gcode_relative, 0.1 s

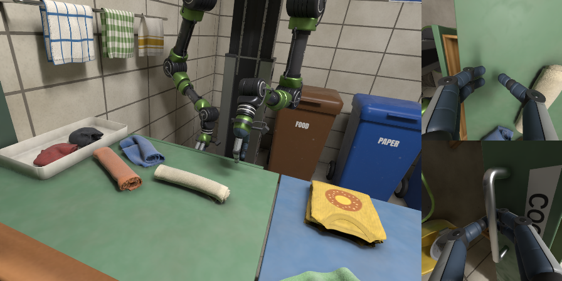R 251 -114 686, 73 0 -68, 68 0 73, 0, tips 0 -4 142, 12 1 145, -12 2 144. L 449 123 876, -1 0 -100, 100 0 -1, 22, tips 0 20 146, 12 -19 147, -12 -19 146. Base. Camera 1179 264 1273, -86 -29 -43, -36 93 8

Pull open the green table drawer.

T1 G91 G1 X-6.5 Y0.4 Z-0.1 A0.1 B0.5 C-0.1 S0.0
T2 G91 G1 X0.0 Y0.0 Z0.0 A0.0 B0.0 C0.0 S21.7
